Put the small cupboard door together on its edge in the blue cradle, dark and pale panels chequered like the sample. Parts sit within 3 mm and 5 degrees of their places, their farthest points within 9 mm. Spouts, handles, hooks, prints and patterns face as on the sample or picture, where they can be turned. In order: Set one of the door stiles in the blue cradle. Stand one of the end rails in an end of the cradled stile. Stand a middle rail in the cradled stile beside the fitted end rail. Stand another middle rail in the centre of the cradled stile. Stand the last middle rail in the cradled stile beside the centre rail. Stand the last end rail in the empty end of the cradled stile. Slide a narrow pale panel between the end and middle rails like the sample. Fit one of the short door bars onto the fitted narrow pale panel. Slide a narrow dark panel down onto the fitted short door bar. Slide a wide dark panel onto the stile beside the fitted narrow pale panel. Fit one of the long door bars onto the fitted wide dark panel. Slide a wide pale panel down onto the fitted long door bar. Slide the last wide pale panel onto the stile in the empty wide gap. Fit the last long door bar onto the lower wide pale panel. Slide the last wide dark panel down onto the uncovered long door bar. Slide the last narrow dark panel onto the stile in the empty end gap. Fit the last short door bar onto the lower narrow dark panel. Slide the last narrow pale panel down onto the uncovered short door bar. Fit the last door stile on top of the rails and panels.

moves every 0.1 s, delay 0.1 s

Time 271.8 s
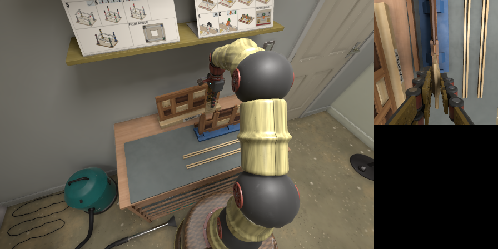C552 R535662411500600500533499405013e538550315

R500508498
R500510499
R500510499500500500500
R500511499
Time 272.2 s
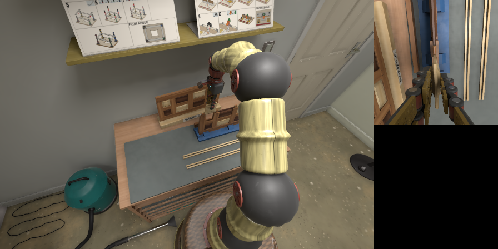C552 R535666411500600499533499405013e538551316

R500510499
R500506498
Re499511502
hold
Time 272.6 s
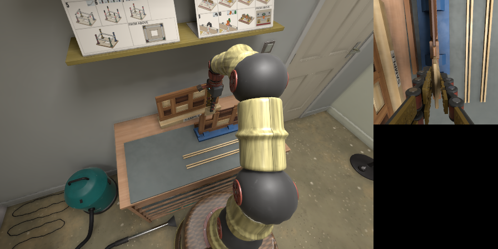C552 R535670410500600499533499405013e538552317

hold
hold
hold
hold
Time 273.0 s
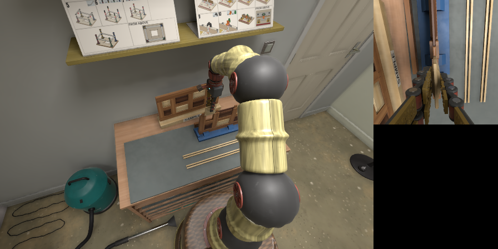C552 R535670411500600499533499405013e538553317

R500502499
R500507499
R500513499
R500518499
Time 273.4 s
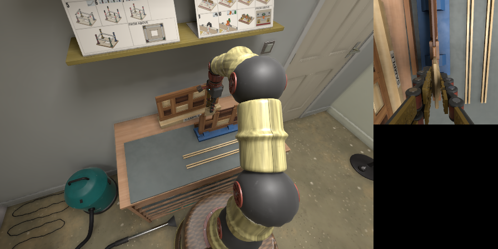C552 R535673411500600499533499405013e538554318

R500521498
R500520498
R500514499
R499510499
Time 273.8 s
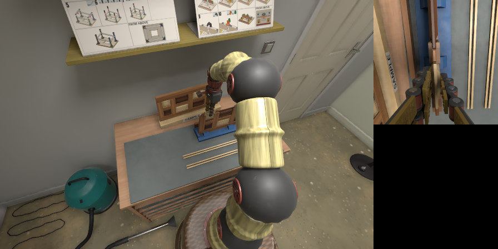C552 R535681411500600499532499405013e538557321

R499507498
R500507498
R500506499
R500506499
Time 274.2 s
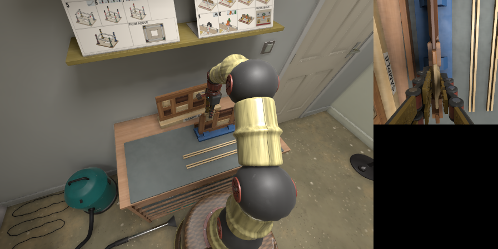C552 R535684411500600499532499405013e538558322

R500503499
hold
hold
hold
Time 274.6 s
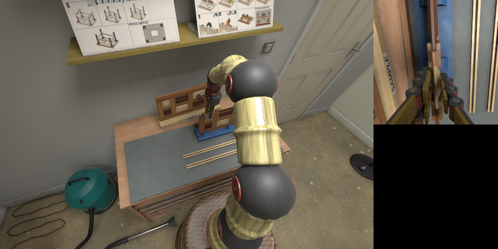C552 R535685411500600499532499405013e538559323

R500503498500500500514
hold
hold
hold
hold
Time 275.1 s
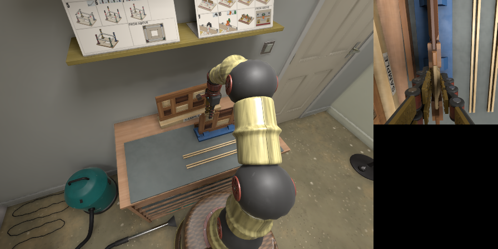C552 R535686411500600499532499405016e538559323

hold
hold
hold
R500495499
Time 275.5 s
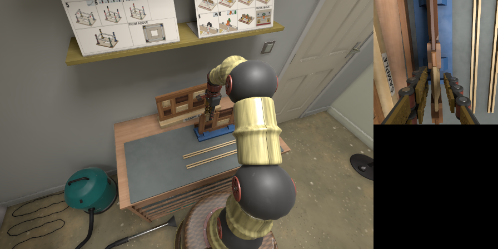C552 R535686410500600499532499405027e538559323

R499491499
R500482499
R500472498
R504463498
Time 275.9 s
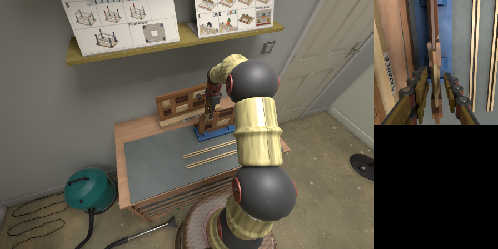C552 R535683410500600499532499405027e538558321

R509457498
R517459501
R524468503
R532482509
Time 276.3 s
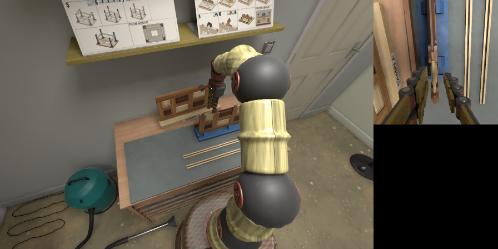C552 R538667411500600500533500405027e539552316

R538496516500499500500
R541508525
R540517533
R535522539
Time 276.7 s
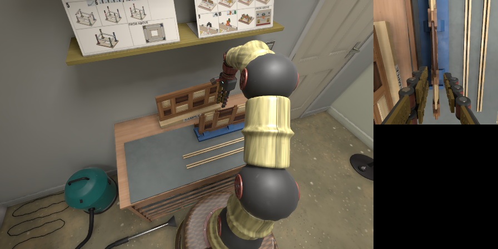C552 R553664418500600500533500406027e545554321

R530526542
R525531540501499499500
R520537535
R515543528
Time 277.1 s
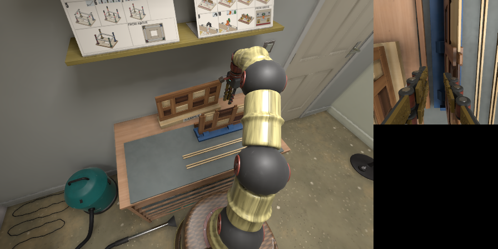C552 R566676434500600499534499406027e551568337

R510547521
R506545514502499500500
R503539508
R502529504
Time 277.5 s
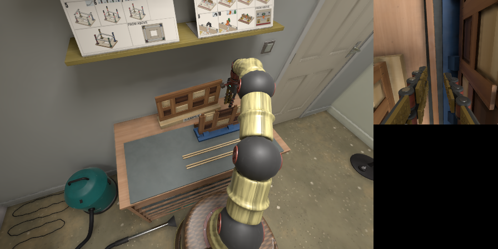C552 R571697444499600499535499406027e555586349

R500519500
R499509500
R499502499
hold
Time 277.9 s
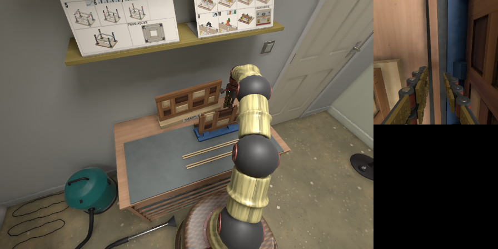C552 R572704445500600500535500406027e555589351

hold
R499502498
R499507498
R499515498
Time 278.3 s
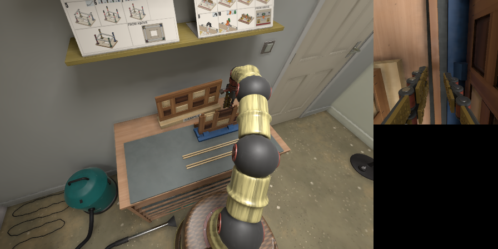C552 R572706445500600500535500406027e556589351

R499521499
R499528498
R500531499
R500530498
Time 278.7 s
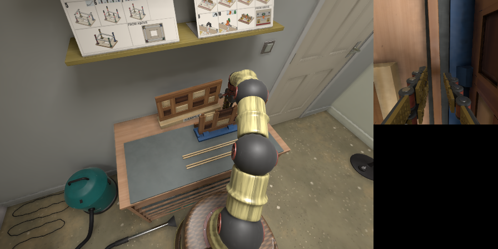C552 R572718445500600500535500406027e556596354

R500524499
R499515499
R499509498
hold
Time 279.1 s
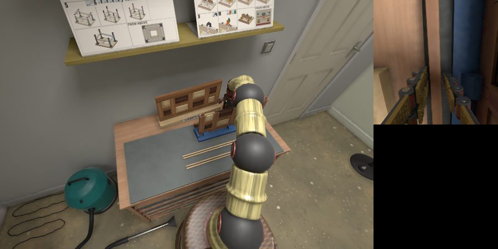C552 R572726445500600500535500406027e556601356

Re499513502
hold
hold
R499499499500500500473
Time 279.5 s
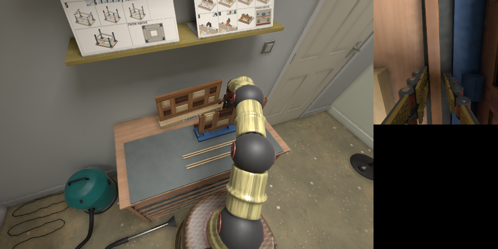C552 R572726445500600500535500406027e556602356

hold
hold
R500497499
hold
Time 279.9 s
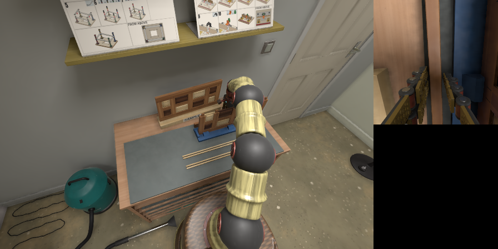C552 R571727445500600500535500406025e556602356

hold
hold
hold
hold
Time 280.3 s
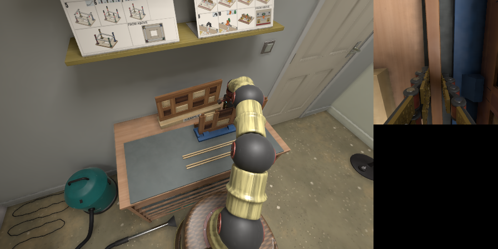C552 R572727445500600500535500406018e556602356

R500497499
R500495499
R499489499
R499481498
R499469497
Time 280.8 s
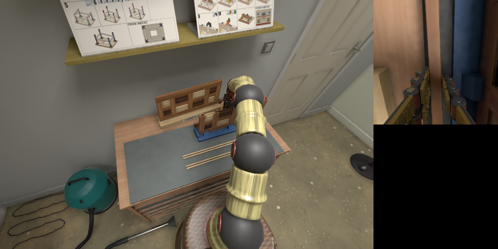C552 R571725445500600500535500406018e556601355

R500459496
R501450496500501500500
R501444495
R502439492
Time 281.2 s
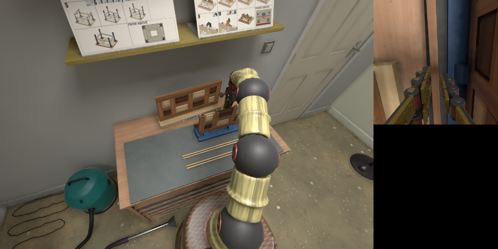C552 R572708444500600501534501406014e556592352

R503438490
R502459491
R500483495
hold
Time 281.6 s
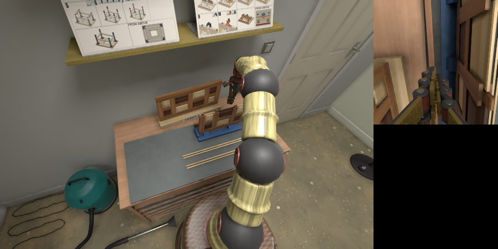C552 R573688442500600501534501406000e555579345

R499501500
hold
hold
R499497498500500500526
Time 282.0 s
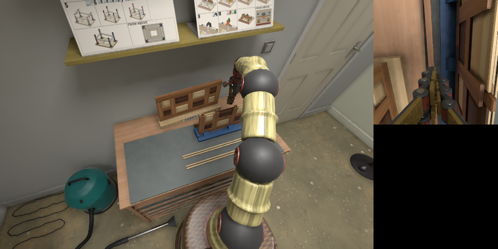C552 R573689442500600500534500406000e555579345

R499498500
R498504502
R498510503
R497518503
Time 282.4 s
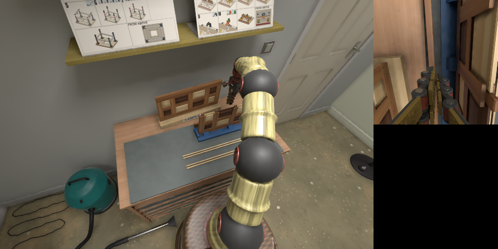C552 R572690443500600500534500406004e555580346

R498522504
R498525503
R498523502501499500500
R498517500
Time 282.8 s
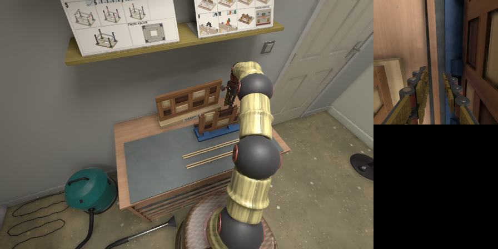C552 R572701445500600500535500406026e555587350

R499510499
hold
R500500499
hold
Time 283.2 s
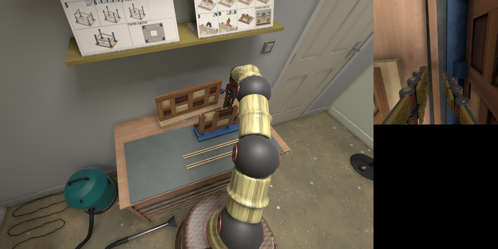C552 R571704445500600500535500406026e555589351

hold
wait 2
R499497498
R499496498
hold
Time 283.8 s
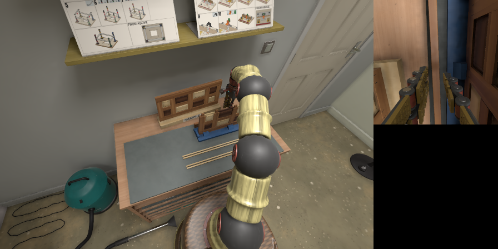C552 R572704445500600500535500406026e555589351

hold
hold
R499502499
R500507499500500499500
